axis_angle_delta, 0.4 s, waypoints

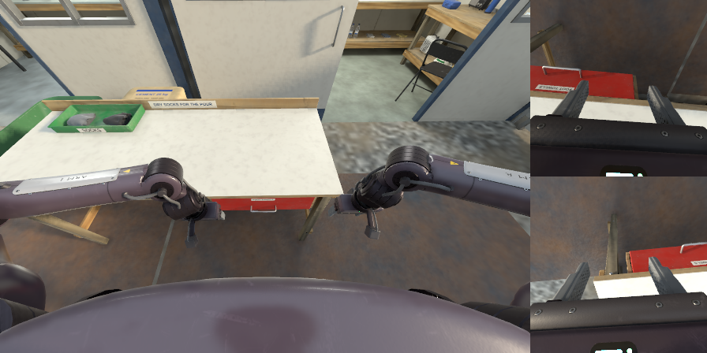R 374 -267 951, 17 0 -99, 0 100 0, 80. L 369 192 927, 23 -2 -97, -1 100 -2, 80. Base. Head 0 54. Camera 127 0 1506, 58 0 -81, 0 -100 0

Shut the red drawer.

right position: 0.0 0.0 0.0; rotation: -0.06 -1.00 0.01 0.1
left position: -0.1 0.2 0.2; rotation: 0.79 0.61 -0.08 1.0
base: 0.0 0.0 0.0
